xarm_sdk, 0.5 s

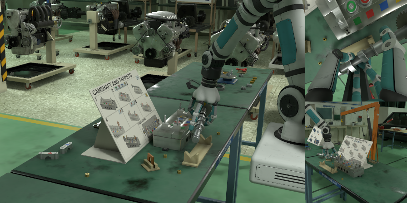R 436 -255 130, 12 -2 -99, -98 -18 -11, 18, tips 0 -19 145, 89 -29 145, 6 11 145, -10 17 145, -90 -30 145. Base. Camera 7 1275 674, 37 -88 -29, -92 -39 3
arm.set_servo_cartesian([435.6, -255.0, 130.0, -173.4, -2.2, -79.7])
arm.set_gripper_position(97)
arm.move_thumb(0.0, -19.4, 145.0)
arm.move_index(89.0, -29.0, 145.3)
arm.move_middle(6.0, 10.8, 144.9)
arm.move_ring(-9.7, 16.7, 145.1)
arm.move_little(-90.1, -30.3, 144.9)
base.move(0.0, 0.0, 0.0)

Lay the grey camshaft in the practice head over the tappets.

arm.set_servo_cartesian([460.7, -268.1, 156.7, -174.7, -9.9, -49.7])
arm.set_gripper_position(16)
arm.move_thumb(0.0, 2.5, 131.0)
arm.move_index(89.2, -28.6, 144.6)
arm.move_middle(1.0, -6.2, 133.9)
arm.move_ring(-5.7, -1.3, 135.1)
arm.move_little(-89.4, -29.1, 145.4)
